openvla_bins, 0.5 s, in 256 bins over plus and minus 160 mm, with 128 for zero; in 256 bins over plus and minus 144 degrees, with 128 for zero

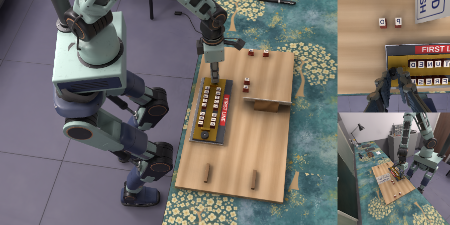R 153 -125 1487, 12 53 84, 3 84 -54, 15. Camera 1270, -11 -53 -84

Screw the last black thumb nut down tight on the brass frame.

128 131 132 132 145 154 28
